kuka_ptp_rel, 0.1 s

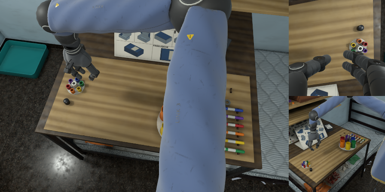R joints 106 11 -115 93 -67 15 103, 779 59 977, -1 0 -100, 38 92 0, 28, tips 0 -26 177, 15 25 178, -15 25 178. Torso joints 739. Base. Camera 268 -207 1797, 44 1 -90, 0 -100 -1

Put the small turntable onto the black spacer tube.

PTP_REL {A1 -1.06, A2 -2.52, A3 -0.76, A4 -3.10, A5 0.74, A6 0.20, A7 -1.88}
